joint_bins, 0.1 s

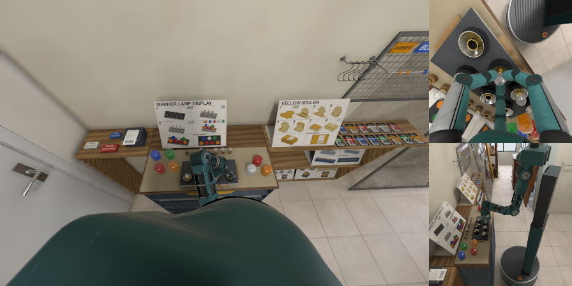R joints -40 4 115 -42 -106 -115, 365 148 77, 1 0 -100, -75 66 0, 16, tips 0 -16 151, 12 7 151, -17 10 152. Torso joints 797. Base. Head 25 55. Camera 92 29 801, 52 25 -82, 43 -90 0

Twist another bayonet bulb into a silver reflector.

128 128 129 128 127 128 27 128 126 128 130 129 129 125 129 129 128 128 128 128 128 128
